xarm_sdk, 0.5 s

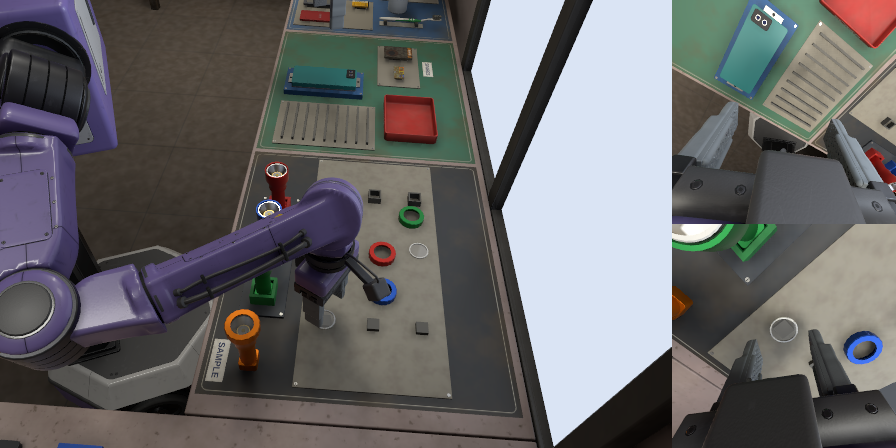R 379 -489 59, 0 0 -100, 80 60 0, 52. L 581 82 230, 0 0 -100, 0 -100 0, 94. Base. Camera 224 -873 722, 26 60 -75, 94 -35 4
right.set_servo_cartesian([378.8, -488.7, 59.0, 179.9, -0.3, 127.1])
right.set_gripper_position(468)
left.set_servo_cartesian([580.9, 81.9, 230.1, -180.0, 0.0, 0.0])
left.set_gripper_position(850)
base.move(0.0, 0.0, 0.0)

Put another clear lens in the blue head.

right.set_servo_cartesian([378.7, -489.0, 41.5, 179.8, -0.1, 127.1])
left.set_servo_cartesian([581.1, 82.2, 230.1, -180.0, 0.0, 0.0])
base.move(0.1, 0.0, 0.0)
